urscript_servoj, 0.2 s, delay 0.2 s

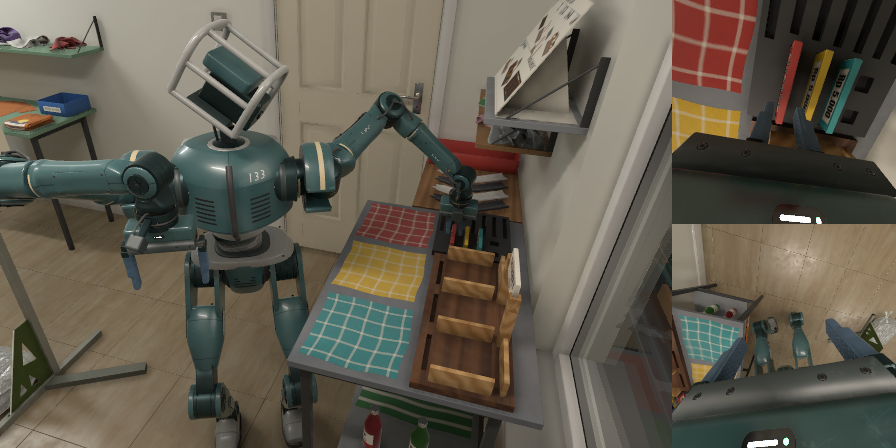R joints 122 32 -94 101 -61 98 -110, 403 -105 1101, 0 0 -100, 0 -100 0, 110. L joints 60 139 -107 96 -80 55 -73, -57 678 847, -17 9 -98, 44 90 1, 28. Torso joints 342. Base. Camera 1103 71 1629, -84 16 -52, 17 99 2
servoj([2.1213, 0.5602, -1.6366, 1.7571, -1.0691, 1.7064, -1.9255]) # right
rq_move(0) # right
servoj([1.0466, 2.4319, -1.8657, 1.6670, -1.3953, 0.9641, -1.2763]) # left
rq_move(190) # left
set_torso([0.342])
set_base([0.000, 0.000, 0.0000])

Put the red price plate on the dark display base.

servoj([2.1216, 0.5597, -1.6363, 1.7559, -1.0686, 1.7071, -1.9260]) # right
servoj([1.1144, 2.4110, -1.9412, 1.5940, -1.4096, 0.9424, -1.3262]) # left
set_base([0.000, 0.000, 0.0003])
